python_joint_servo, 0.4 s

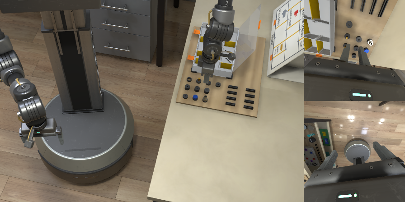R joints 25 -10 -26 86 7 -113 21, 519 -52 157, 0 0 -100, 0 -100 0, 110. L joints 24 88 -79 105 -36 -14 -8, 221 584 87, 0 0 -100, 95 -30 0, 26. Torso joints 891. Base. Camera 1341 258 1554, -57 5 -82, 8 100 1
right.servo_j([0.438, -0.169, -0.446, 1.507, 0.116, -1.975, 0.366])
right.gripper.move(0.110)
left.servo_j([0.414, 1.543, -1.378, 1.830, -0.627, -0.239, -0.141])
left.gripper.move(0.026)
torso.move(0.891)
base.move(0.000, 0.000, 0.000)

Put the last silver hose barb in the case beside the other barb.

right.servo_j([0.438, -0.169, -0.447, 1.508, 0.116, -1.976, 0.366])
left.servo_j([0.495, 1.402, -1.300, 1.700, -0.789, -0.243, -0.130])
